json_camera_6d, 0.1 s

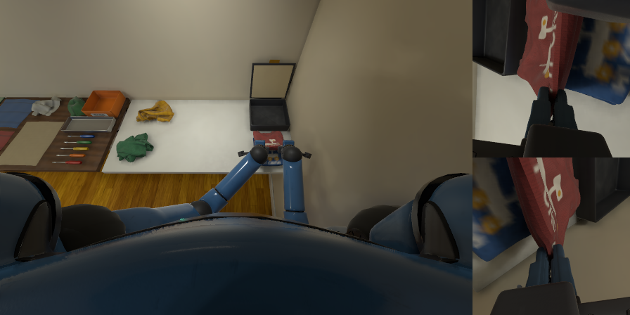R 267 -58 858, 17 -22 96, 1 -97 -23, 7. L 131 -57 858, 18 -22 96, -1 97 22, 8. Base. Head 0 63. Camera 881, 0 -45 -89
{"right": {"position": [0.267, -0.058, 0.858], "rotation": [-0.985, -0.045, 0.169, 0.005, -0.974, -0.228], "gripper": 0.007}, "left": {"position": [0.131, -0.057, 0.858], "rotation": [0.984, 0.053, -0.172, -0.013, 0.975, 0.224], "gripper": 0.008}, "base": [0.000, 0.000, 0.000], "head": [0.003, 1.098]}

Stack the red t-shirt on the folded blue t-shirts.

{"right": {"position": [0.269, -0.039, 0.867], "rotation": [-0.985, -0.047, 0.168, 0.005, -0.971, -0.241], "gripper": 0.004}, "left": {"position": [0.133, -0.040, 0.867], "rotation": [0.984, 0.055, -0.171, -0.013, 0.971, 0.238], "gripper": 0.007}, "base": [0.000, 0.000, 0.000], "head": [0.003, 1.098]}
